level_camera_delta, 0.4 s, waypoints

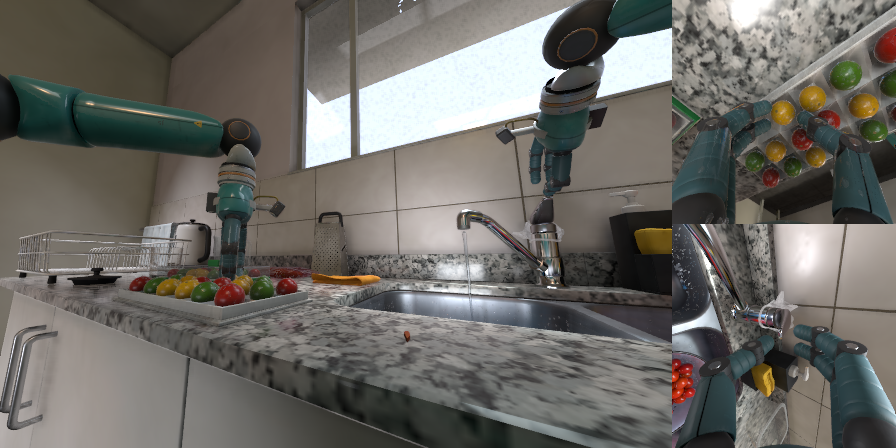R 401 -145 409, 40 57 72, 28 -82 49, 21, tips 0 -20 145, 12 19 147, -12 19 147. L -171 25 370, 0 100 0, 37 0 -93, 28, tips 0 23 146, 12 -21 146, -12 -22 147. Base. Head 29 -9. Camera 228, 0 -15 99, 100 0 0

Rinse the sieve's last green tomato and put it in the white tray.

R500500500500500500501t500500500i500500500m500500500 L502482501500500500503t500501500i500498500m500499500
